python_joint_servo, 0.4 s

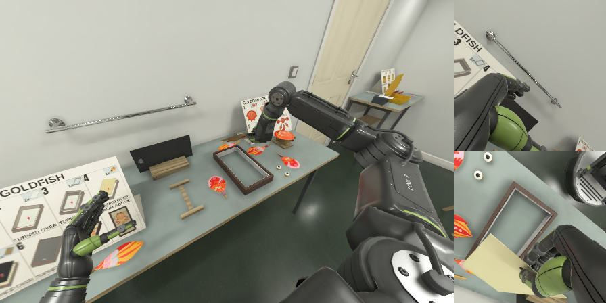R joints 87 69 -70 95 84 -86 -154, 543 -408 273, 85 4 -52, -52 6 -85, 0, tips 16 39 123, 22 50 125, 4 50 125, -12 47 121, -27 49 109. L joints -13 16 -6 133 49 -14 49, 423 106 255, 47 -88 10, -83 -48 -29, 96, tips 15 12 123, 21 -106 124, 4 -106 125, -13 -107 122, -28 -104 102. Torso joints 381. Base. Camera 98 -43 604, 70 -37 -60, -47 -88 0
right.servo_j([1.513, 1.208, -1.215, 1.662, 1.473, -1.503, -2.689])
right.gripper.move(0.000)
right.move_thumb(0.016, 0.039, 0.123)
right.move_index(0.022, 0.050, 0.125)
right.move_middle(0.004, 0.050, 0.125)
right.move_ring(-0.012, 0.047, 0.121)
right.move_little(-0.027, 0.049, 0.109)
left.servo_j([-0.232, 0.275, -0.109, 2.322, 0.864, -0.248, 0.849])
left.gripper.move(0.096)
left.move_thumb(0.015, 0.012, 0.123)
left.move_index(0.021, -0.106, 0.124)
left.move_middle(0.004, -0.106, 0.125)
left.move_ring(-0.013, -0.107, 0.122)
left.move_little(-0.028, -0.104, 0.102)
torso.move(0.381)
base.move(0.000, 0.000, 0.000)

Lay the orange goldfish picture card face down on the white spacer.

right.servo_j([1.491, 1.232, -1.229, 1.694, 1.415, -1.467, -2.743])
right.move_thumb(0.016, 0.054, 0.118)
right.move_index(0.020, 0.038, 0.120)
right.move_middle(0.004, 0.047, 0.123)
right.move_ring(-0.012, 0.045, 0.120)
